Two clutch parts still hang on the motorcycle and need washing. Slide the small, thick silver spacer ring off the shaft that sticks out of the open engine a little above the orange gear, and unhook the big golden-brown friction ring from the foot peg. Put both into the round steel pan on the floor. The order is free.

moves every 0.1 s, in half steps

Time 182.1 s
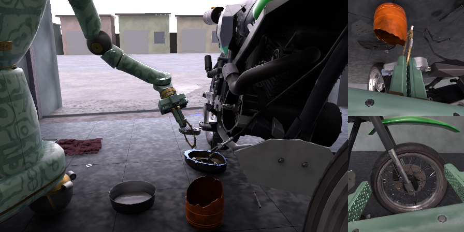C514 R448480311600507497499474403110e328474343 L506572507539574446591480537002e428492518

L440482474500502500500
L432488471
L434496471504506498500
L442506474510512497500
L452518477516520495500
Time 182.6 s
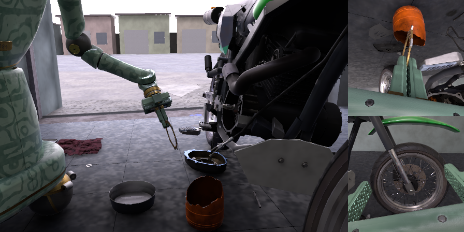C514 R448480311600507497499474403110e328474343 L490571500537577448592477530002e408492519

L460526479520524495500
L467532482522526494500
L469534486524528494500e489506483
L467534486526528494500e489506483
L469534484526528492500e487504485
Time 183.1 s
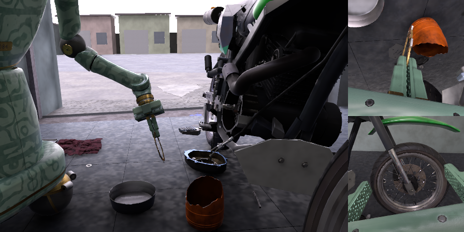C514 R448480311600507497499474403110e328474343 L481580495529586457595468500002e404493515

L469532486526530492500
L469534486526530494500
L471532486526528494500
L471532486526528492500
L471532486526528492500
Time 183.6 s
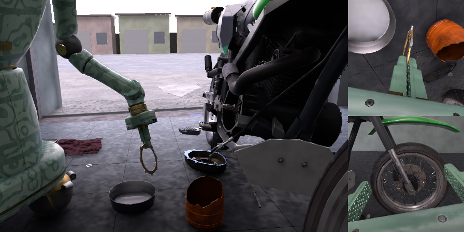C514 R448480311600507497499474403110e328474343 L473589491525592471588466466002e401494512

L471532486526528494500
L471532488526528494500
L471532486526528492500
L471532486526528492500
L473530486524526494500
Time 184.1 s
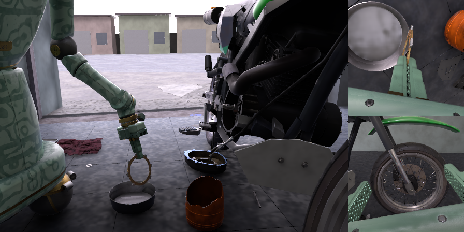C514 R448480311600507497499474403110e328474343 L465598488525596487573472437002e399496506

L475528488522524494500
L479524489520522495500
L485516493514516497500
L490508497508510497500
L496502498504504498500
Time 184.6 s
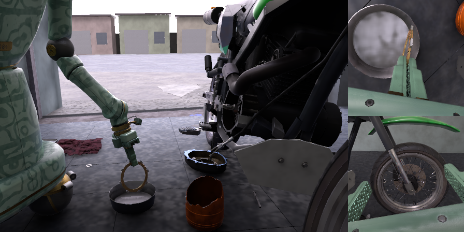C514 R448480311600507497499474403110e328474343 L460603486527596496561479424002e398497501

hold
L500500500
hold
L500500500
L500506500
L502514500
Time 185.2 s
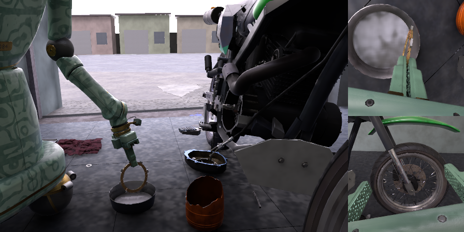C514 R448480311600507497499474403110e328474343 L460604485527596496561479424002e398497500

L504526498
L504538496
L506546494
L506546494
L504538496
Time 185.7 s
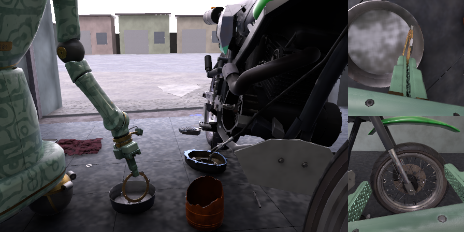C514 R448480311600508497499474403110e328474343 L462614484528596496561479424002e410499496

L500528498
L498518500
L500510500
L500508500
L498510500500500500540
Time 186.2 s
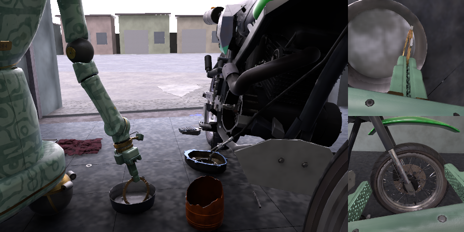C514 R448480311600507497499474403110e328474343 L462618484527596496561479424002e418499493

L498512498500500500540
L500512498502500502540
L500512496500500502540
L498512496500500500540
R502498502 L498512496500500500540
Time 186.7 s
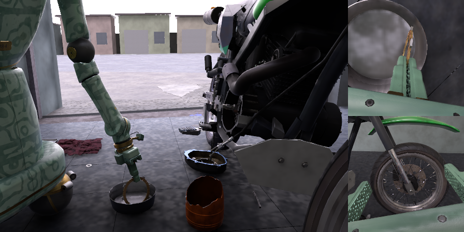C514 R448480311600507497499474403110e328474343 L462618484528596496561479423011e419499493

R502498502 L502510498500500500540
L500498502502500500540
L496498502500500502540
L496500500500498502533
L498500502
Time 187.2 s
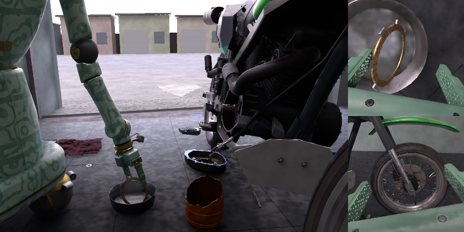C514 R448480311600507497499474403110e328474343 L462620484527596496561480424105e422499491

L498498500500500500500
hold
hold
hold
hold
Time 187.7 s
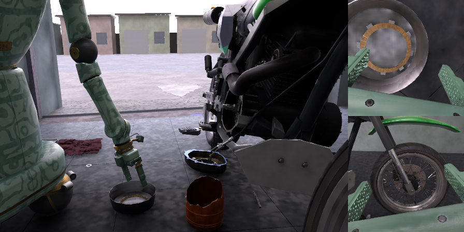C514 R448480311600507497499474403110e328474343 L462620484527596496561480424105e422499491

L498498502502502498500
L496496504502504496500
L495484508505506492500
L497470510509508485460
L505450510511510481460
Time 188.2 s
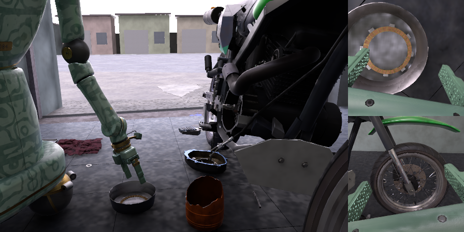C514 R448480311600507497499474403110e328474343 L461616485533595499556479420103e412499492

L516434503513514479460e407490495
L532422496514514477488
L545416489514514477500
L557414482512514477500
L562414475511512479500
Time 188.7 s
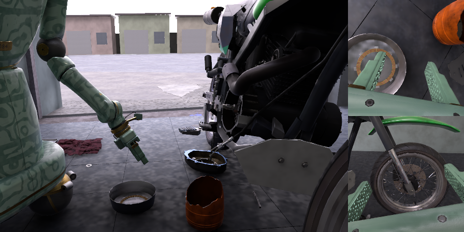C514 R448480311600507497499474403110e328474343 L470596484550586504542480411060e393497491

L566414473511512481500
L568414473513512481500
L568414473511512479500e495500482
L566414473511514479500
L566414473513514479500
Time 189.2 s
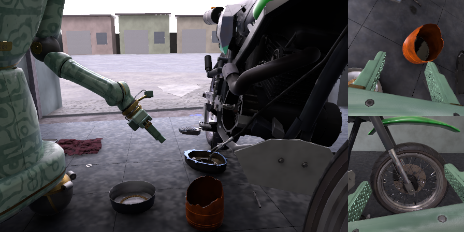C514 R448480311600507497499474403110e328474343 L488574477565576506528483405060e391496488

L566412473511512479500
L566414473511512481500
L568416473511512481500
L570422471511512481500e531506490
L574426467511512479500
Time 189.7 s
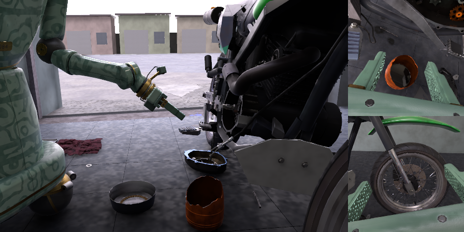C514 R448480311600507497499474403110e328474343 L507551470578562505514490402060e396497487

L575432462513512481500
L577438462513512481500
L574446465509512483500
L562454469507510485500
L542468477505508490500
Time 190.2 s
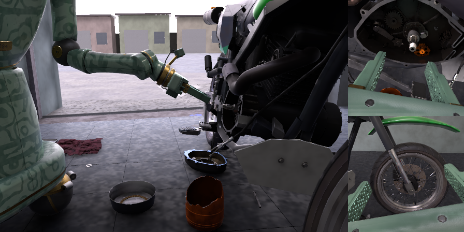C514 R448480311600507497499474403110e328474343 L526536460587549501503498400060e410499484

L527480486504504494500
L512490493502502496500
hold
hold
hold
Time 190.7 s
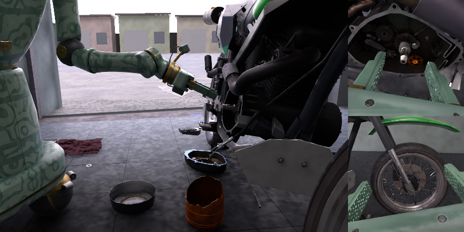C514 R448480311600507497499474403110e328474343 L530533458589546500501500400060e413499484

L508504499500500498484e505500492
L516512501e513500489
L528522502500500496500e525498486
L540530503500500494500
L548534501499500492500
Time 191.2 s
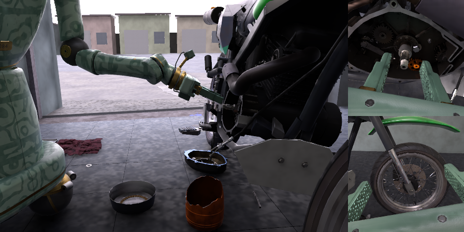C514 R448480311600507497499474403110e328474343 L536538458590543500500500400044e419499481

L550534502499500492500
L544528501
L534520500
L520512501
L512506501
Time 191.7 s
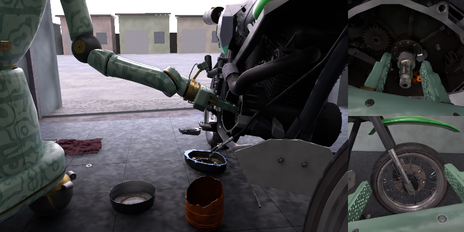C514 R448480311600508497499474403110e328474343 L546544458592540500500499400044e430496475

L506502500
L504500500500500500472
L502498502
L500496502
hold
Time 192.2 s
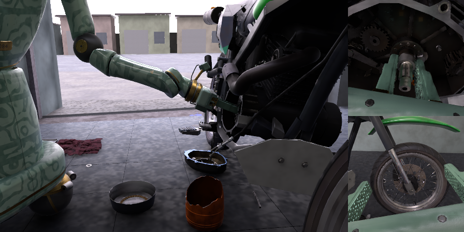C514 R448480311600508497499474403110e328474343 L547545458592540500500499400025e431496474

hold
L500496502
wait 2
L496496502
L492496503
L484494501
L472492502
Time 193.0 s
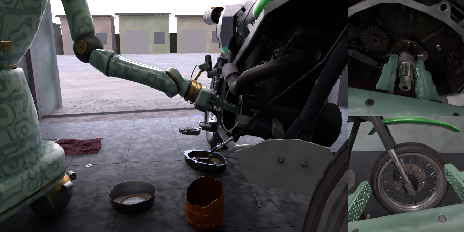C514 R449480311600508497499474403110e328474343 L546544458592540500500500400025e431496475

L464490501
L468492500
L464492501
L458492501
L446496502500500502500
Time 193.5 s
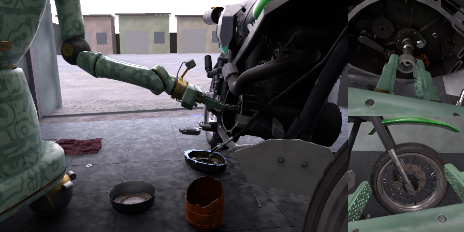C514 R448480311600507497499474403110e328474343 L535543459592540500500500400024e420498478

L434500505500500506500
L419506512501500514500e430502529
L407514517499500520500
L399522521500500524500
L396530526500500528500
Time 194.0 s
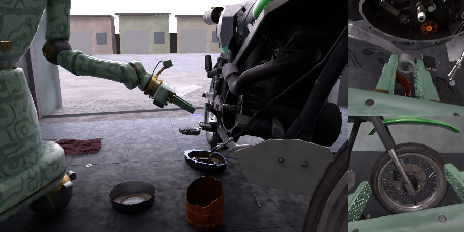C514 R448480311600507497499474403110e328474343 L511547463584555500500500400024e401498486

L400540527500500530500
L408550529500500530500e450486528
L420566532500500530500
L428578533500500530500
L434588535502500530500
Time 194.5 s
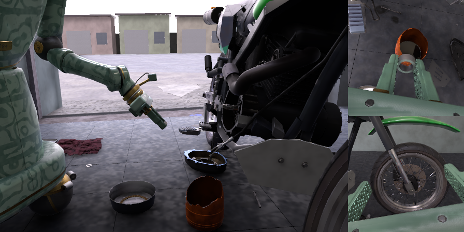C514 R448480311600507497499474403110e328474343 L489564471565576500500500400024e390495495

L436592535502498530500
L438592535500498530500
L438592537500500530500e515502519
L438590535500500530500
L436590535500500530500
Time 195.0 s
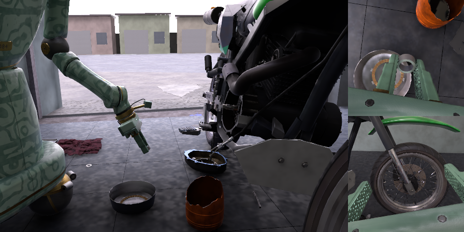C514 R448480311600508497499474403110e328474343 L472589480543591502501501400024e393495501

L438588533500500530500
L436588535500500530500
L440586532500500528500
L446582528500500524500e555510488
L460572523499500520500e561510478
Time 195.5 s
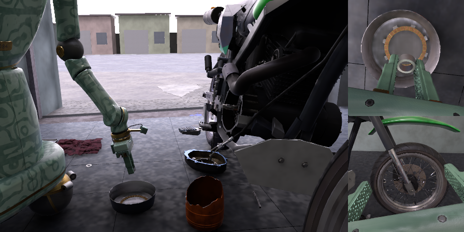C514 R448480311600508497499474403110e328474343 L456612489519598501501501400024e406497502

L469560516501500514500
L483546509501500508500
L492534503500500504500
L498522500
L498514502
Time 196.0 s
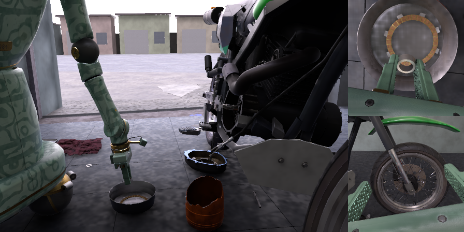C514 R448480311600508497499474403110e328474343 L453622490514599502501502400024e422499494

hold
hold
hold
hold
L500500500500500500521
hold
